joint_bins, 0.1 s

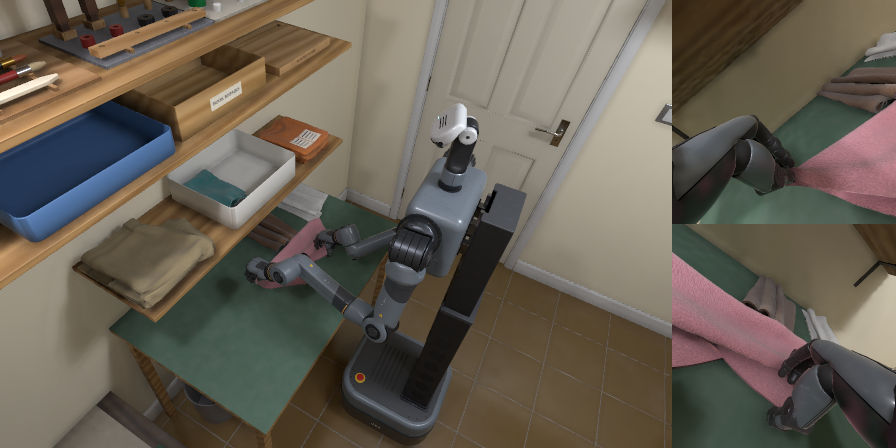R joints 2 13 -52 91 -31 -73 83, 464 -57 19, 5 -2 -100, 93 -36 6, 44, tips 17 16 124, 26 77 125, 6 77 125, -15 77 121. L joints -3 14 -11 102 6 -44 9, 580 245 104, 27 -3 -96, -96 11 -27, 0, tips 16 -36 124, 24 -52 125, 6 -51 126, -13 -48 121. Torso joints 747. Base. Camera -58 998 1365, 29 -64 -71, -88 -47 7

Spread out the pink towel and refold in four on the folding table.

128 128 128 126 128 129 129 118 128 128 128 128 128 128 128 128 128 128 128 128 128 128 128 128 128 128 128 0 128 128 128 128 128 128 128 128 128 128 128 128 128 128 128 128
